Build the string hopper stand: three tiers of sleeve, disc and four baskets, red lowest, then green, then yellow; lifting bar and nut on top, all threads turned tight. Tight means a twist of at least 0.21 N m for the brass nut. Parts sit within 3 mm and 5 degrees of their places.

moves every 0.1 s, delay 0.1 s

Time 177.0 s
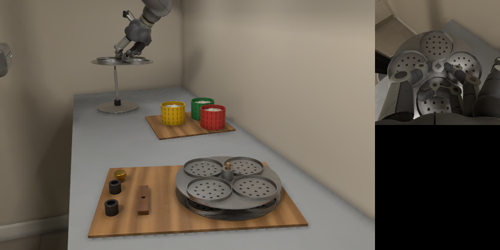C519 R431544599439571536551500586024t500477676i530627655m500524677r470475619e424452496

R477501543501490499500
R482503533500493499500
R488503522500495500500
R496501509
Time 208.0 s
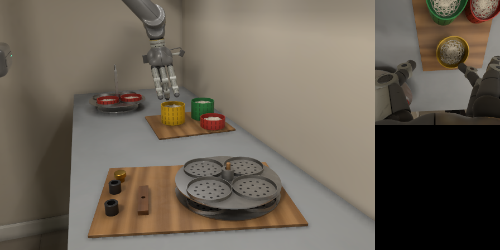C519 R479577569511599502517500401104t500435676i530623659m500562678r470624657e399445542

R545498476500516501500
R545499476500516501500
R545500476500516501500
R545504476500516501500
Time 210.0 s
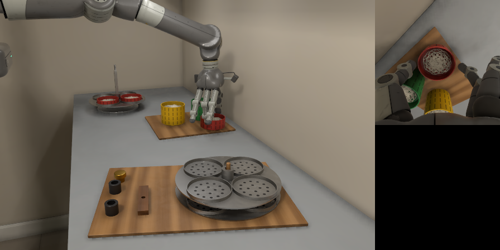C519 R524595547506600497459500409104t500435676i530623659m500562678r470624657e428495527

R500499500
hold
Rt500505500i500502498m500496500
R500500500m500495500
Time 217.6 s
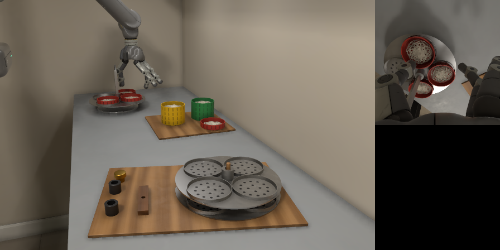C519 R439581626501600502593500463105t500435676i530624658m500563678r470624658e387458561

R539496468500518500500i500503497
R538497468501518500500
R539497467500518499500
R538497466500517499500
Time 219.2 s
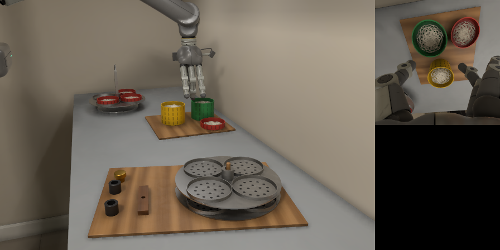C519 R505576565503600501509500400105t500435676i530622659m500563678r470625657e416467538

R532505468500517498500
R530509471500517499500
R526515475500517499500
R519524483499517498500
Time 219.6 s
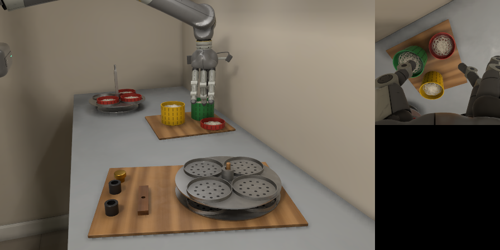C519 R519578550504600499482500402105t500435676i530622659m500563678r470625657e424478530

R511530492499515498500
R503528500500510498500
R499521504500505499500
R498511503500502499500
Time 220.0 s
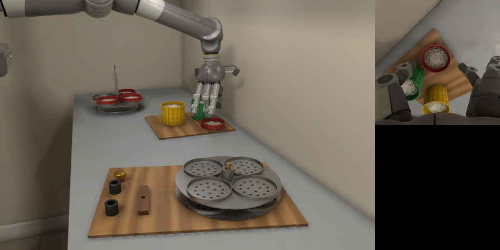C519 R524590546506600497461500408105t500435676i530622659m500563678r470625657e428491527

hold
hold
R500499501500500500500
hold
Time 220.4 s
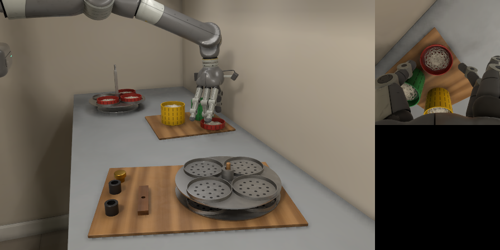C519 R524593546506600497459500409105t500435676i530622659m500563678r470625657e428493528

hold
hold
R500508500
R500516501
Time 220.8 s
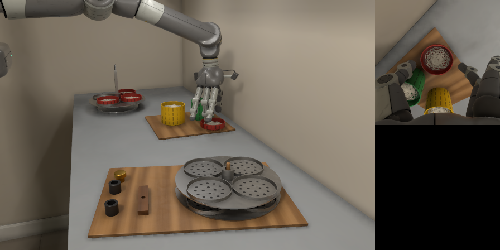C519 R524593547507600497459500409105t500435676i530622659m500563678r470625657e428493528

R500519501
R501514501
R500508499
R500502499
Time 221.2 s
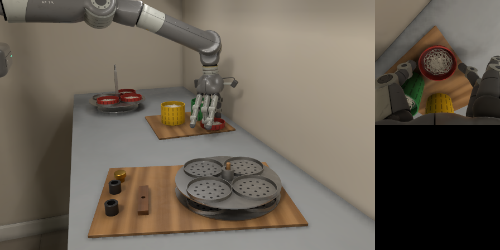C519 R524600547506600497459500409105t500435676i530622659m500563678r470625657e429499527

R500500500
hold
Rt500504500i500502498m500496500
Rt500505500m500495500
R500501499
Rt500503500i500503497m500495500
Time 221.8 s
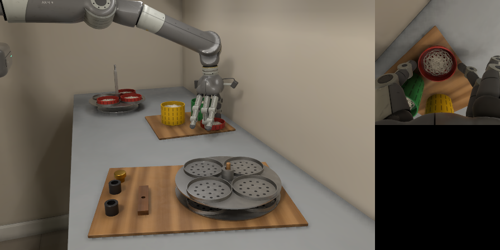C519 R524600547506600497459500409100t500437676i530622660m500560678r470625657e429500526

Rt500502500m500495500
Rt500502500m500495500
Rt500499500m500499500
Rt500502500i500502498m500496500r500497502
Ri500499501m500495500r500493506
Rt500504500i500498502m500494500r500493506
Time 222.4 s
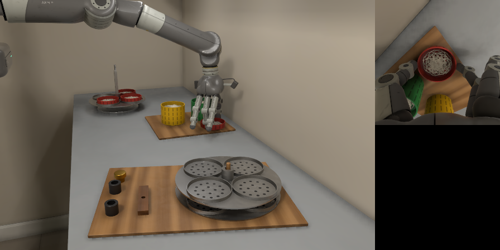C519 R524601547506600497459500409094t500439676i530620661m500556678r470623658e429500526

R500499500i500497502r500493505
R500493500t500505501i500497502r500492506
R499485500500499500500m500494500r500492506
R498476497500497500500i500495503
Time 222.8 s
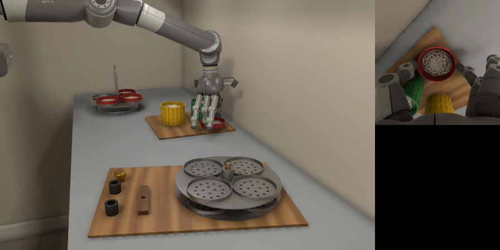C519 R524599547506600497459500409092t500440676i530616664m500555678r470614665e429499527

R496470494500495500500t500504500i500494504r500495503
R491469491500489501500
R486472489500484501500i500496503
R481478490500482501500
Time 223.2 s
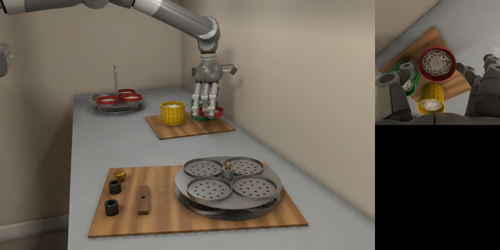C519 R521586544507600498471500404092t500440676i530611668m500555678r470608669e427484528

R479483493500481501500
R478486496499482501500
R477488499499482501500
R476489502500482501500e489471495
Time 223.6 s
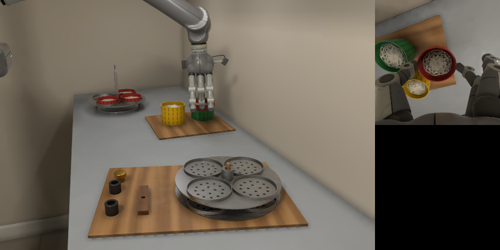C519 R512579541506600500500500400092t500440676i530609669m500555678r470608669e421466528

R475489504500482501500e489472494
R475489505499482501500
R473490506499481501500
R472490508500482501500
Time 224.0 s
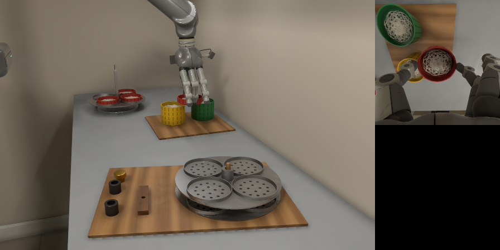C519 R501574543506600501528500404092t500440676i530608669m500555678r470608669e416453527

R472490509500482501500
R472490510500482501500
R471490511499482501500
R470490513499482501500
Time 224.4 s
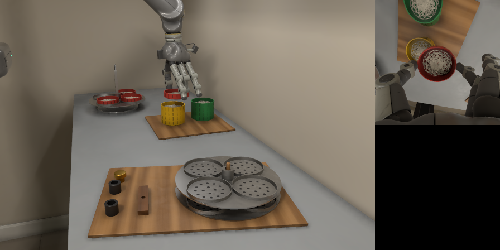C519 R488570548505600503554500416092t500440676i530608669m500555678r470608669e409443525

R470490513500482501500
R470490514500481501500
R469489515499482501500
R468489517499482501500
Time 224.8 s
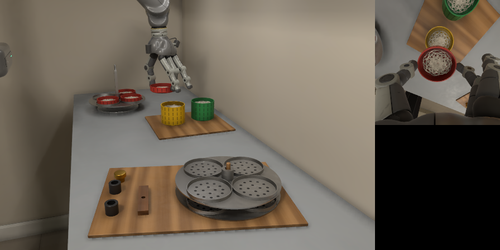C519 R475566554503600503576500435092t500440676i530608669m500555678r470608669e402435524

R468490517500482501500
R468490517500482501500
R468490517499482501500
R467490519499481501500
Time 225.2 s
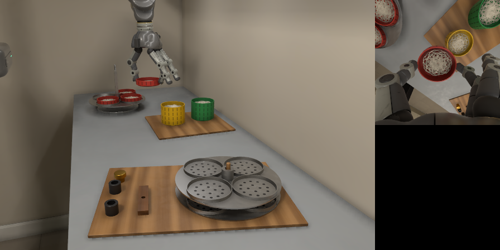C519 R461561562502600503591499459092t500440676i530608669m500555678r470608669e394428524

R467490519499481501500
R467490520500482501500
R467490520500482501500
R467491521499482500500
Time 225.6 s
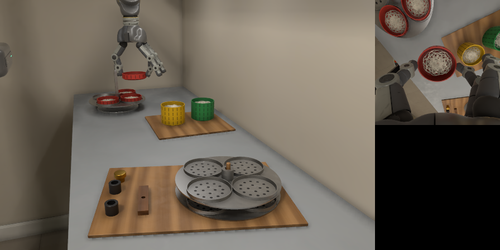C519 R446557570501600503599500487092t500440676i530608669m500555678r470608669e387423524

R467491522499482500500
R467491522500482501500
R467492522500482501500
R468493522500482500500
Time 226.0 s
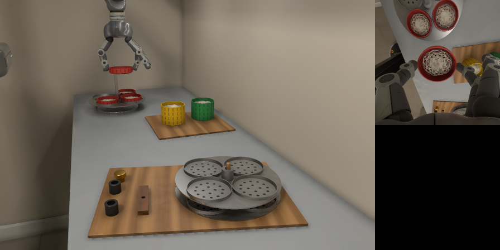C519 R431553580500600502599500515092t500440676i530608669m500555678r470608669e381419524

R468493523499481500500
R468494524499481501500
R469495524500482501500
R470497523500482500500
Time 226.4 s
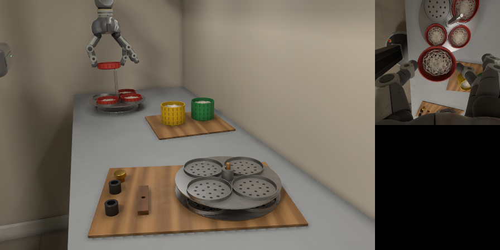C519 R417550591499600501590500543092t500440676i530608669m500555678r470608669e376418526

R471498523500482500500
R472501524500482500500
R474504525500482500500
R477508525500482500500
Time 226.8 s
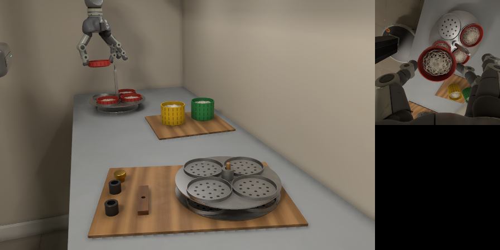C519 R404550602500600501575500566092t500440676i530608669m500555678r470608669e373419530

R479512525500482500500
R484518524500482500500
R488524525500482500500
R496533525500482500500
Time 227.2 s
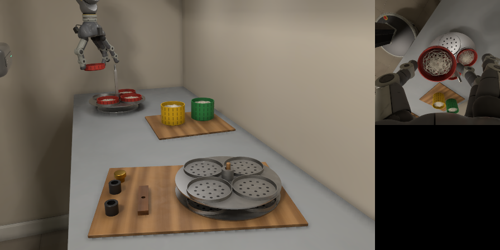C519 R396556613500600500553500585092t500440676i530608669m500555678r470608669e374424538

R501541524501483500500
R507545521501486500500
R511543516501488499500
R512533511501492499500
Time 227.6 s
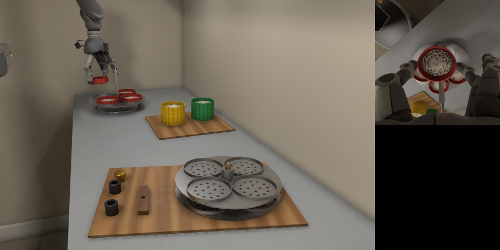C519 R397575623499600499531501595092t500440676i530608669m500555678r470608669e380437550

R509522507501496500500
R505510503501498500500
hold
hold
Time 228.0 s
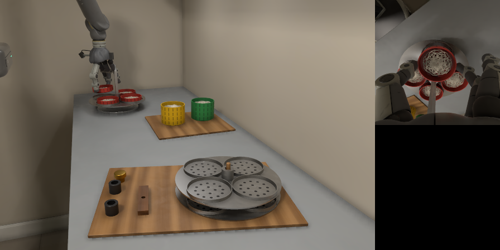C519 R400583626500600499524501597092t500440676i530608669m500555678r470608669e384446555

hold
hold
R500508500
R500514500
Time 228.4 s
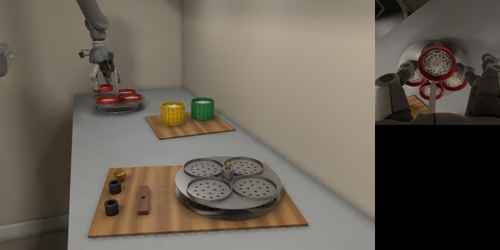C519 R400583626500600500524500597092t500440676i530608669m500555678r470608669e384446555

R500515500
R500511501
R500509500
R500507500
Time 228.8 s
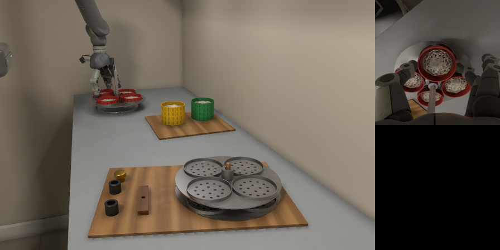C519 R400589626500600500525500597092t500440676i530608669m500555678r470608669e385450558

R500504499
hold
hold
R500500500
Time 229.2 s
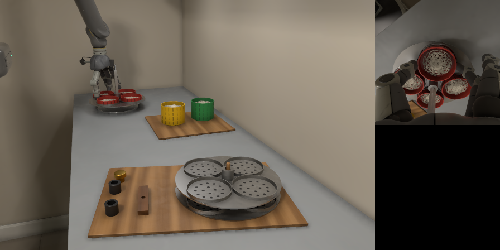C519 R400591626500600500525500597092t500440676i530608669m500555678r470608669e385451558

Rt500503500m500495500
R500501500t500501500m500498500
Rt500499500m500501500
Rt500498500m500502500
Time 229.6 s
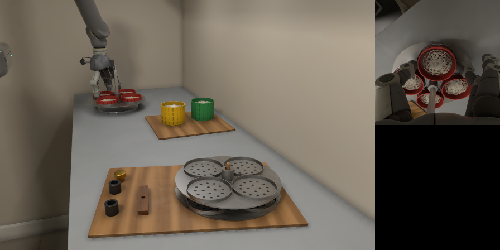C519 R400591626500600500525500597093t500439676i530608669m500555678r470608669e385451558

Rt500496500m500503500
Rt500495500m500504500
Rt500497500i500503498m500505500r500503498
R500497500t500499500i500509493r500510494
